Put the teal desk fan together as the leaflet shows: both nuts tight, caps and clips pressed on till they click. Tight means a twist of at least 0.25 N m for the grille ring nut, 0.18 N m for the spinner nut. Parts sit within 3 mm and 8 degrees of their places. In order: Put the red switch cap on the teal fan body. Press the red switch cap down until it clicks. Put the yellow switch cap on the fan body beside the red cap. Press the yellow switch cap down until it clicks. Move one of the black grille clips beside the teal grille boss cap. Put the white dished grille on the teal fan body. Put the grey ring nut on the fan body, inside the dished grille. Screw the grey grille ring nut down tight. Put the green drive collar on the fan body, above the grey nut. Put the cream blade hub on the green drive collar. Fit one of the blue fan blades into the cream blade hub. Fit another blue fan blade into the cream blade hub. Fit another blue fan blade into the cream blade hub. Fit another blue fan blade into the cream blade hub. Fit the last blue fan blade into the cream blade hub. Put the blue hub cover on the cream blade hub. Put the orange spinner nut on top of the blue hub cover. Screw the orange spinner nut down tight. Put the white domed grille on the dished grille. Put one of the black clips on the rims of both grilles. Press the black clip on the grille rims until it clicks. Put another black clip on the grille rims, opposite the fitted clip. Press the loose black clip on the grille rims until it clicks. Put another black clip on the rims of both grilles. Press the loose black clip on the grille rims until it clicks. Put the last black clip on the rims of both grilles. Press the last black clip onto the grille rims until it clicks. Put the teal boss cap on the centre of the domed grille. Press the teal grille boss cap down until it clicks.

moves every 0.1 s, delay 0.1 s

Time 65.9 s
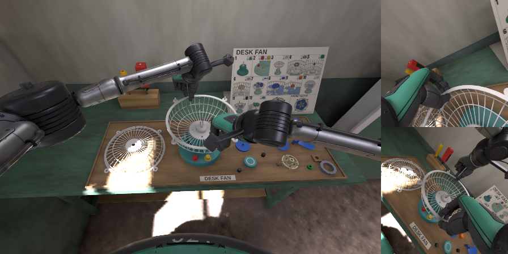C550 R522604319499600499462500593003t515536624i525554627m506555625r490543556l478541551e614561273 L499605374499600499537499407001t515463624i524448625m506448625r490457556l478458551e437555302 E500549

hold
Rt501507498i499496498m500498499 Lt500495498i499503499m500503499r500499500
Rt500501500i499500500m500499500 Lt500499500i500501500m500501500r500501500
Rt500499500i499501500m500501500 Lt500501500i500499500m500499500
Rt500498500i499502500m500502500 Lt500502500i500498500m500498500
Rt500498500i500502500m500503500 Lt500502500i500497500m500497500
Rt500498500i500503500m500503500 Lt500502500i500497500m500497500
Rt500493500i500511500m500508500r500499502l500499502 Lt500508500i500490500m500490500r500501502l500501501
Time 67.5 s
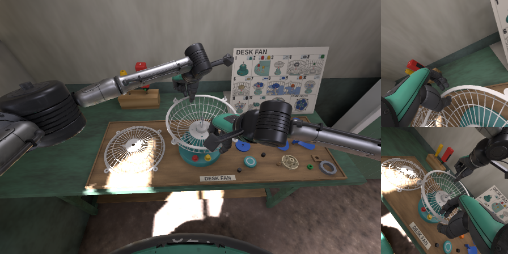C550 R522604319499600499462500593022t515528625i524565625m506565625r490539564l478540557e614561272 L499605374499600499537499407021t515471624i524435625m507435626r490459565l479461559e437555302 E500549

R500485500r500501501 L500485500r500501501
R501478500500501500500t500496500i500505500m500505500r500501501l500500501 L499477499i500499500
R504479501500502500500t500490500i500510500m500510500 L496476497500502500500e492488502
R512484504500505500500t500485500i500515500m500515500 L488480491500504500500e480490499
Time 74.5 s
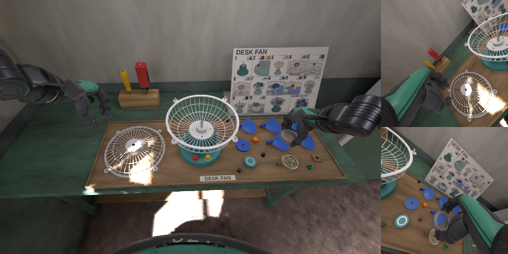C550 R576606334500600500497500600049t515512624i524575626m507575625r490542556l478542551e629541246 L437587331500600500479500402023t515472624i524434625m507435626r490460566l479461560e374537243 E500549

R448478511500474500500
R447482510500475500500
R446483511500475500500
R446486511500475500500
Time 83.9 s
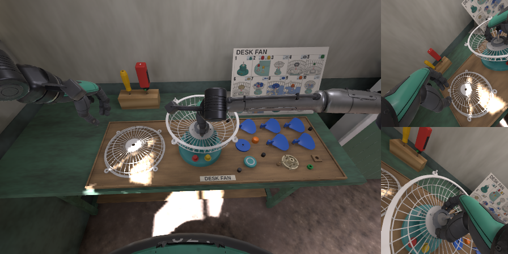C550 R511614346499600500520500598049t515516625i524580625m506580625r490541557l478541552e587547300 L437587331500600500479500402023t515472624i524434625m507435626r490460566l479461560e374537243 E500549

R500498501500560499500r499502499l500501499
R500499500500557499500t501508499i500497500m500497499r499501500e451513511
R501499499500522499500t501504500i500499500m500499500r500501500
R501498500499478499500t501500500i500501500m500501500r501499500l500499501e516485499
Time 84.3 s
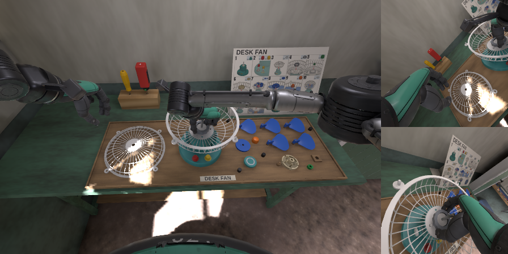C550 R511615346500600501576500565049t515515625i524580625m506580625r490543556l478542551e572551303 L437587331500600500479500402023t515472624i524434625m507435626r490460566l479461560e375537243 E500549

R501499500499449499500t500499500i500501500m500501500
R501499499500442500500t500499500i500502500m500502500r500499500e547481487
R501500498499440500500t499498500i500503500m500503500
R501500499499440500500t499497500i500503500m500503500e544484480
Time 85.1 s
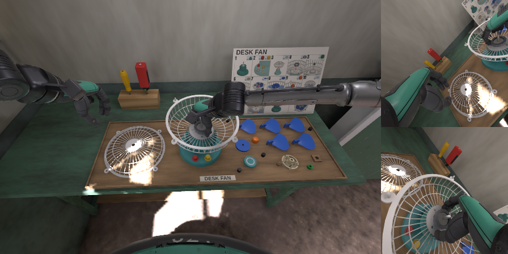C550 R511614346501600500437501578054t515513625i524582625m506582625r490540564l479539558e598536294 L437587331500600500479500402023t515472624i524434625m507435626r490460566l479461560e374537243 E500549

R501499501500466501500t500504500i500495500m500499500
R500500500499472501500t500504500i500501500m500501500e497492502
R500499500500492501500t500500499i500499500m500499500e495488503
R500499500500514501500t500505499i500497500m500496499r500500499l500500499
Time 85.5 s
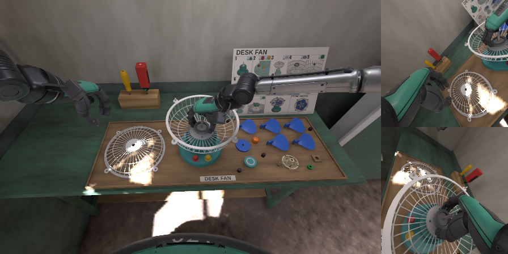C550 R511614346500600500415500552051t516516625i524581625m506582626r490540566l479539560e597531295 L437587331500600500479500402023t515472624i524434625m507435626r490460566l479461560e374537243 E500549

R500499499500527500500t500508499i499494500m500494499r500500497l501500497
R500499500500531500500m500495499
R500499500500540500500m500495499r500500497e495511504
R500499501501549501500r500500497l501500497
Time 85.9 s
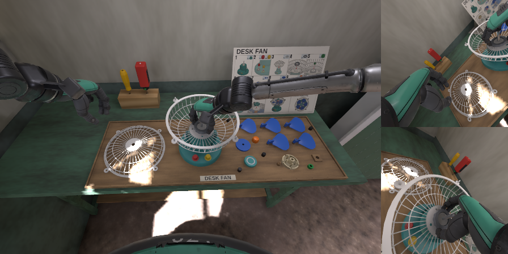C550 R511614346500600499445501583049t515517624i524580626m506581625r490540562l479539557e597531295 L437586331500600500479500402023t515472624i524434625m507435626r490460566l479461560e374537243 E500549

R500499501501555500500m500495499e477513514
R500498501501558500500r500500497
R500498501501559500500i499495499r499500497l500500498e458514519
R500499501501560500500
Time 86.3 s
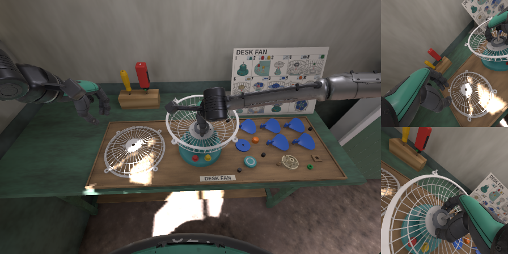C550 R511614346499600500521500598049t515516625i524579626m506580625r491540559l480539554e585538302 L437587331500600500479500402023t515472624i524434625m507435626r490460566l479461560e374537243 E500549

R500498501500560499500t501509499r500501498l500501498e450515515
R500498500500557499500t501508499i500497500m500498500r500501499
R500498500500522499500t500504500i500499500m500499500l501500500
R501499500500477500500t501500500i500501500m500501500r500499501l500499501e516491497
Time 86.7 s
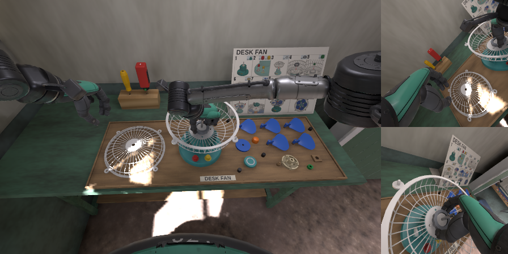C550 R511614346500600500577500564049t515515625i524579626m506579625r490541557l479540552e570544305 L437587331500600500479500402023t515472624i524434625m507435626r490460566l479461560e375537243 E500549

R501499500500449500500t500499500i500501500m500501500
R502499499499441500500t500499500i500502500m500502500
R501501498499440499500t499498500i500503500m500503500e546485483
R501501499499440500500t499497500i500503500m500503500
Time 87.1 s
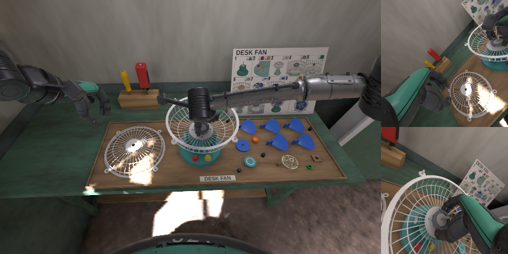C549 R511614346500600500511500599053t516513625i524581625m506581625r491540558l479539553e586537301 L437587331500600500479500402023t515472624i524434625m507435626r490460566l479461560e374537243 E500549

R499501499499440500500r500500501l501500501e536486481
R500501498499441500500t500502500i500498500m500498500r500501508l500500506e523479486
R501500499500450501500t500505500i500495500m500495500e508470494
R501499500499463502500
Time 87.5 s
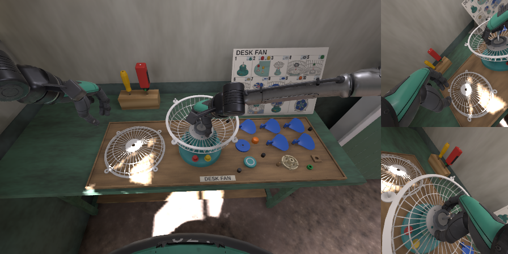C549 R511615346502600500437501578054t515513625i524581625m506582625r491540565l479539558e596529296 L437587331500600500479500402023t515472624i524434625m507435626r490460566l479461560e374537243 E500549

R500499500499471501500t500504500i500500499m500501500
R500499500499474501500t500504500i500501500m500501500e501500499
R500499500500478501500t500502500i500498500m500498500
R500499500500487501500t500506499i500496500m500495499r499500498l500500499
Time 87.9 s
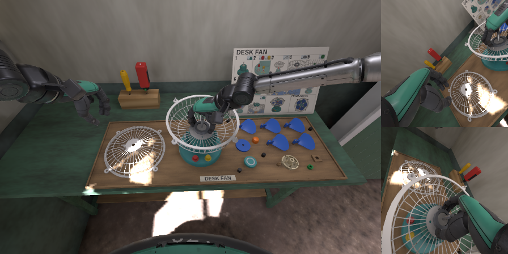C549 R511614346501600500413501550051t516515625i524581625m506582625r491540566l478539559e596527296 L437587331500600500479500402023t515472624i524434625m507435626r490460566l479461560e375537243 E500549

R500500500500495501500t500508499i500494500m500494499r499500497l501500497
hold
Rt500508499m500494499r500500497l501501497
R500500499500504500500r500500497l501501497
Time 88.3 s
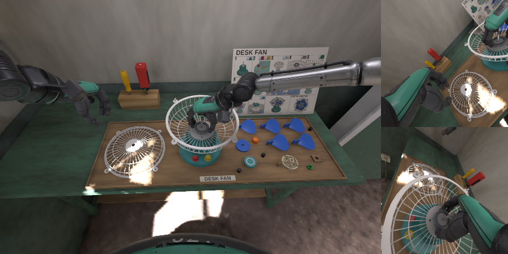C549 R511614346500600500411500546049t516516625i524580626m506580625r490540563l479539556e596528296 L437587331500600500479500402023t515472624i524434625m507435626r490460566l479461560e374537243 E500549

R501500499500514500500m500495499e500494500
R501500499500523500500r500500497l500500498
R501500500500528500500
R500500500500531500500r500501497l500500498
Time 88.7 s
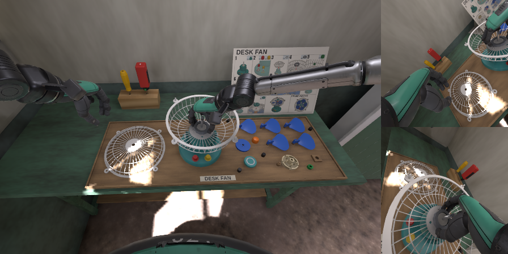C550 R511614346500600499426500568049t515516625i524580626m506581625r490540560l479540554e596526295 L437587331500600500479500402023t515472624i524434625m507435626r490460566l479461560e375537243 E500549

R500500500501540500500
R500499501501549500500e487515509
R500499501501556500500i499495499r500501498l500501499
R500499501501558500500e466512518
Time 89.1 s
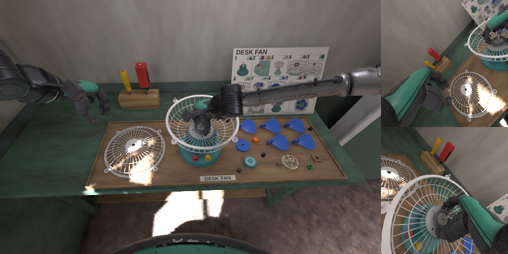C549 R511614346499600499482500598049t516516625i525580626m506580625r490541557l479540552e591533299 L437587331500600500479500402023t515472624i524434625m507435626r490460566l479461560e374537243 E500549

R500499501501559500500
R500498501500559499500e454515517
R501499500500560499500m500497500r500501499l500501499e452515514
R501499500500555499500t500507499i499497500
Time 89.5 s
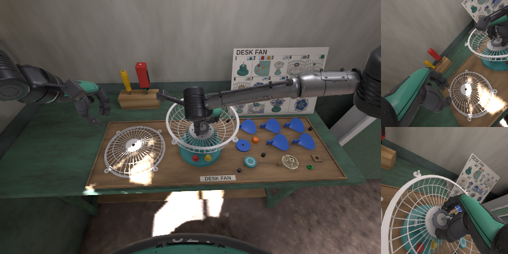C550 R511614346499600500560500580049t516515625i524579625m506579625r490542556l478541551e574539305 L437587331500600500479500402023t515472624i524434625m507435626r490460566l479461560e375537243 E500549

R500499500500518499500t500503500i500499500m500499500l501500500
R501500500499474500500t501500500i500501500m500501500r500499501l500499501e520491496
R502500500500447500500t500499500i500501500m500502500
R502500499500441500500t500499500i500502500m500502500e544481487
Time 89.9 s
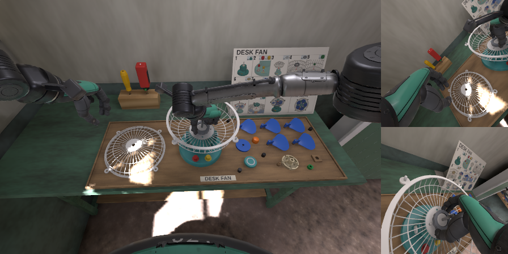C550 R511614346500600500549500587052t517513625i524580625m506580625r490542557l478541551e577538304 L437587331500600500479500402023t515472624i524434625m507435626r490460566l479461560e375537243 E500549

R500501498499440500500t499498500i500503500m500503500
R500501499499440500500t499498500i500503500m500503500e542485481
R500501499500442500500t500497500m500502500r500500502l501500502
R500500499499444500500t499501500i500499500m500499500r500499509l501499507
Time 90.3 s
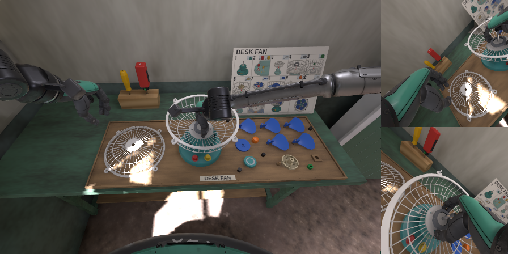C550 R511615346501600500469501595057t516511625i524583625m506583625r490541557l478541552e593532298 L437587331500600500479500402023t515472624i524434625m507435626r490460566l479461560e374537243 E500549

R500500499499453501500t499505500i500495500m500495500l501498508e510479493
R500499500500464502500t499505500i500499500
R500499500500472501500t500505500m501500500e493479501
R500500499500474501500t500504499e496492501
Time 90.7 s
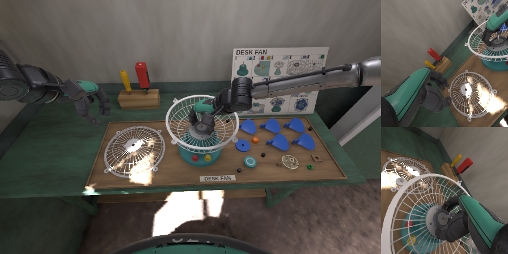C550 R511615346501600500424501564051t515515625i524582625m506581626r490540566l479539560e594524296 L437587331500600500479500402023t515472624i524434625m507435626r490460566l479461560e374537243 E500549

R500499500500478501500t500504499e503507499
R501499500500496501500t500501499i500498500m500497499e507511498
R501499500500514500500t500506499i499496500m500495499r500500498l500501498e504507499
R500499500500525500500t500507499i499495500m500494499r500500497l501500497
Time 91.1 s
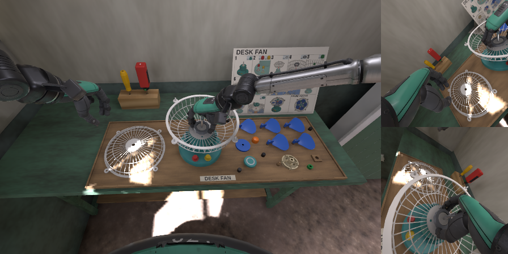C550 R511615346500600500418500558050t515517624i524582625m507582625r490540566l479539559e595526296 L437587331500600500479500402023t515472624i524434625m507435626r490460566l479461560e374537243 E500549

R499499500500528500500l501500497
R500499500500535500500t500507500r500500497l501501497e499513502
R500499501501545500500m499494499r500500497l501500497 Le500500500
R500498501502553501500l500500498
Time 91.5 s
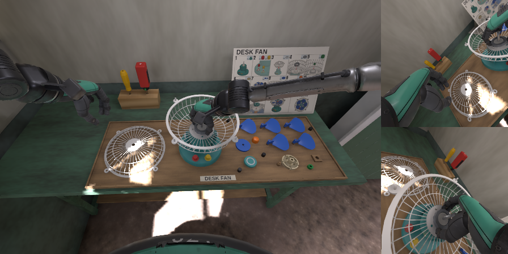C550 R511614346500600499455501589049t515517624i524581625m507581625r490540562l479540555e595530297 L437587331500600500479500402023t515472624i524434625m507435626r490460566l479461560e374537243 E500549

R500498501502558500500r500500497l500500498e471514516
R500500501501559500500e460513519
R499499501500560500500t501509499m500498500r500501497l500501498
R500499500500560500500e453516515
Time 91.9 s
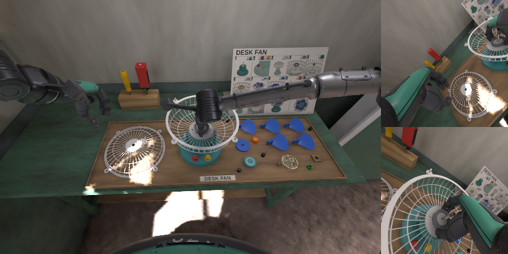C549 R511615346499600500535500594049t514515625i524579625m506579625r491540559l479540553e581537303 L437587331500600500479500402023t515472624i524434625m507435626r490460566l479461560e374537243 E500549

R500499500500560500500
R500499500500534499500t501504500i500499500m500499500
R500499500499490499500t501500500i501500500r500499501l500500501
R501499501499456499500t501499500i500501500m500501500e531482494
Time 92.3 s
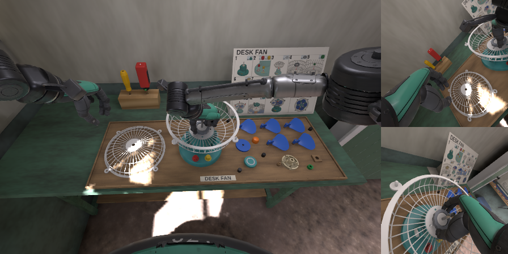C550 R511615346500600501570500571050t514515625i524580625m506579625r491541558l479540552e572541305 L437587331500600500479500402023t515472624i524434625m507435626r490460566l479461560e375537243 E500549

R501500500499443500500t500498500i500502500m500502500
R501500499499440500500t499498500i499503500m500503500e546482484
R501500498499440500500t499498500i500503500m500503500
R500500499500441500500t499497500r500500501l500499501e538485481
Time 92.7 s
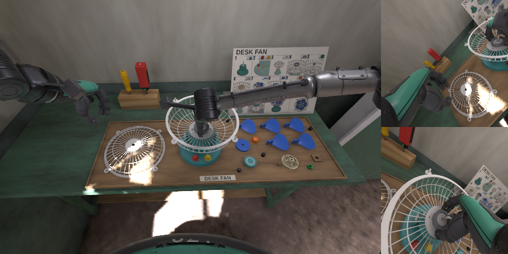C549 R511615346500600500496500600055t515512625i523583625m506582625r491540559l478540553e588534300 L437587331500600500479500402023t515472624i524434625m507435626r490460566l479461560e374537243 E500549

R500502498499443500500t500498500r500500503l500500502
R500501499499449501500t500504500i500495500m501495500r499500507l500499506e515479490
R501499500499460501500t501503500
R501499500500470501500t500504500i500495500m501500500e494477500
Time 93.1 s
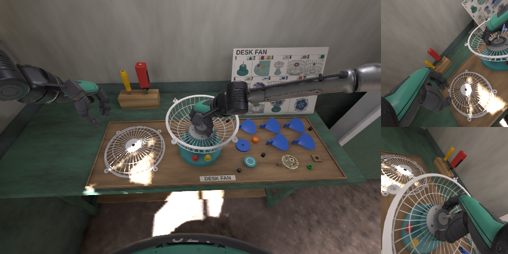C549 R511615346501600500433501574053t515513625i524581625m506581626r490540565l478539558e595527296 L437587331500600500479500402023t515472624i524434625m507435626r490460566l479461560e374537243 E500549

R500500499499474501500t500504500i500501500m500501500e493487502
R500500499499475501500e501505500
R500497501500481501500t500504500
R501500500t500502500i500499500m500498500
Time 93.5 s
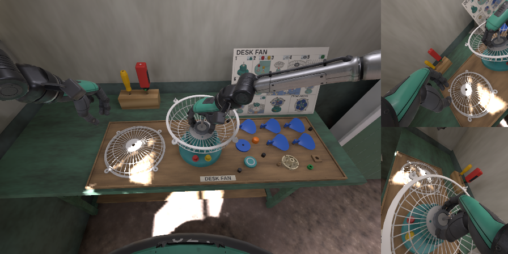C549 R511615346500600500412500548051t515516625i524582625m506582626r490540566l478539559e595526296 L437587331500600500479500402023t515472624i524434625m507435626r490460566l479461560e375537243 E500549

Rt500505499i500496500m500496499r500500499l501500499
Rt500508499i500495500m500494499r500500497l501501497
hold
R500500499500506500500t500508498i499495499r500500497e502499499
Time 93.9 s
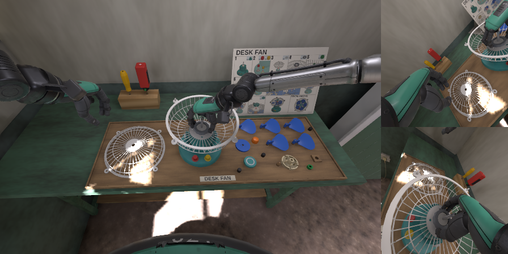C550 R511615346500600500411500546049t515517625i524580626m506581625r490540563l479540557e595527296 L437587331500600500479500402023t515472624i524434625m507435626r490460566l479461560e374537243 E500549

R501500499500516500500m500495499r500500497l501500498
R501500499500524500500t501509499l500500498
R500499500500526500500t502508499r500500497l500500498
R500499500500529500500m500494499r500501497l500500498
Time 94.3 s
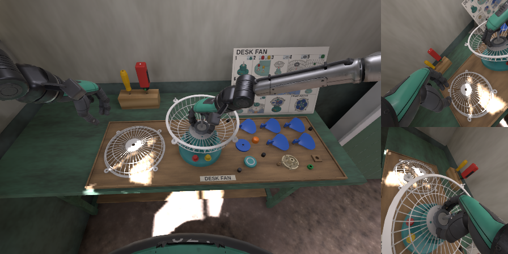C550 R511615346500600499427500569049t514517624i524581625m506581625r490540560l479540555e595525296 L437587331500600500479500402023t515472624i524434625m507435626r490460566l479461560e375537243 E500549

R500499500501538500500
R500499501501548500500r500501498l500501498e490517508
R500498501501556500500
R500498501501559500500e465512518
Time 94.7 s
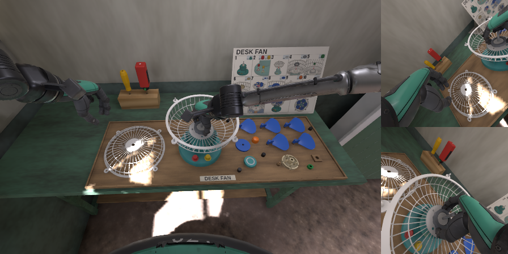C550 R511614346500600499482501598049t516517624i524581625m507581625r490541558l478541552e591531299 L437587331500600500479500402023t515472624i524434625m507435626r490460566l479461560e374537243 E500549

R500498501501559500500t499508499r500501498l500501499
R500498501501559500500e453513517
R500499501500560500500
R500498500500555499500t500508499i500497500m500498499r500501500
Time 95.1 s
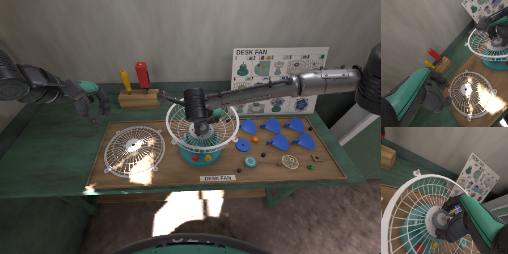C550 R511615346499600501561500580049t514515624i523579625m507579625r490542556l478542551e574538305 L437587331500600500479500402023t515472624i524434625m507435626r490460566l479461560e374537243 E500549

R500498500499518499500t501503500i500499500m500499500e485504503
R500499500499474499500t501500500i500501500m500501500r500500501
R501499500500447500500t501499500i500502500m500501500r500499500e539480491
R501499499500441500500t500499500i500503500m500502500
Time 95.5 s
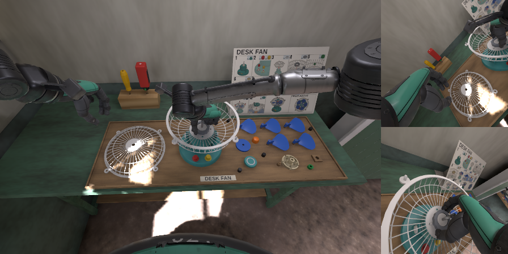C550 R511615346500600500549500587051t515514625i524580625m506580625r490542557l478542551e576537304 L437587331500600500479500402023t515472624i524434625m507435626r490460566l479461560e375537243 E500549

R501499499499440500500t500498500i500503500m500503500e545484483
R501501499499440500500t499498500
R500501499499442500500t500497500r500499502l500499501e535486482
R500501498499444500500t500502500i500498500m500499500r500499509l501498506
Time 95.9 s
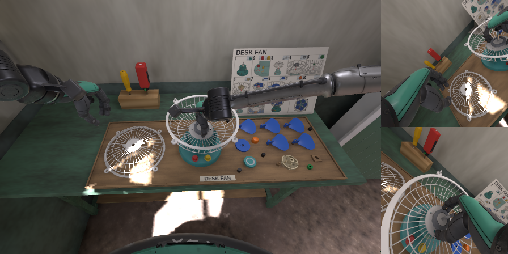C550 R511615346501600500468501595056t515511625i524583625m506583625r490541557l478541552e592531298 L437587331500600500479500402023t515472624i524434625m507435626r490460566l479461560e374537243 E500549

R500500499499454501500t500505500i500494500m500495500r500499509l501498508e508477493 Le501502500
R501498500500466502500m500500501
R501499500500474501500t500504500i500500501m500501500
R500500500499476501500t500499500i500500501m500499500
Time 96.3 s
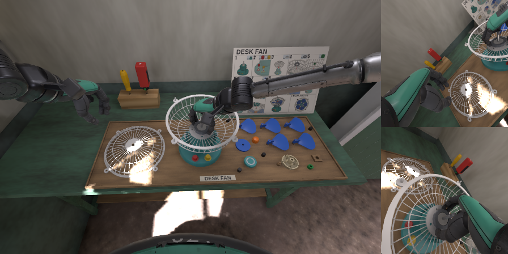C550 R511614346501600500424500565051t515515625i524581625m506582626r490540566l479539559e593522296 L437587331500600500479500402023t515472624i524434625m507435626r490460566l479461560e374537243 E500549

R500500500499477501500t500504499i500497500m500496499e502506500
R500499501500490501500t500508499i500494499m500494499r500500497l500500497e505509499
R501500500500509500500l501500497e503503499
R501500500500522500500t500508499i499495499m500494499r500500497
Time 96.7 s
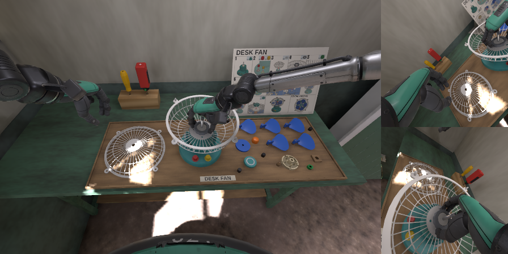C550 R511615346500600499417500555049t515517624i524580625m506581625r490540563l479540557e594524296 L437587331500600500479500402023t515472624i524434625m507435626r490460566l479461560e374538243 E500549

R500500499501525500500r500500497l501501498
R500499500501528500500i499495500l500500498
R500499500500538500500r500500497l500500498
R501499501501549500500r500500497l500500498e490518508
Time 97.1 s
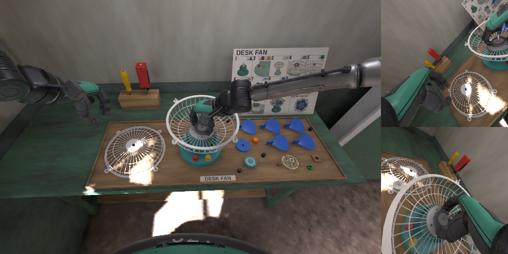C549 R511615346500600499446501584049t515517624i524580625m506581625r490540561l479540555e595528296 L437587331500600500479500402023t515472624i524434625m507435626r490460566l479461560e375538243 E500549

R501499501501555500500
R500498501501558500500r500501497l500501498e465511518
R500498501501560500500
R501498501501560500500e453514517
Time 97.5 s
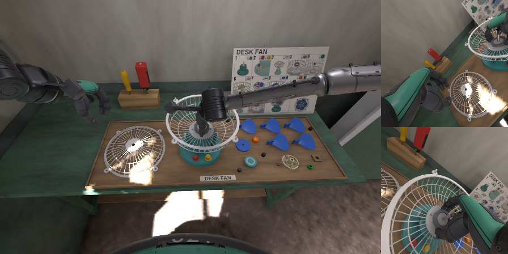C550 R511615346499600500523500597049t516516624i524579626m506580625r490541557l479541552e583534303 L437587331500600500479500402023t515472624i524434625m507435626r490460566l479461560e375537243 E500549

R501498500500559500500m500496499r499501499l500501499
R501498499500554499500t499507499i499497499m500497499
R501498499500517499500t500503500i500499500m500499500r500501500e485504503
R501499499500474499500t501500500i500501500m500501500r501499500l500499501
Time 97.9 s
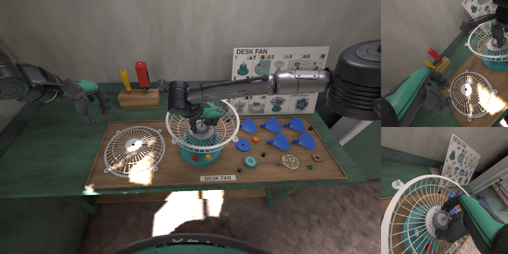C550 R511615346500600500576500565049t516515624i524579625m506580625r490542557l478542551e569539305 L437587331500600500479500402023t515472624i524434625m507435626r490460566l479461560e375537243 E500549

R502498499500447500500t500499500i500501500m500501500
R502500498500441500500t499499500i500503500m500503500e546483486
R502500499500440500500t499498500i500503500m500503500
R500500499499440500500t499497500i500503500m500503500e542484481
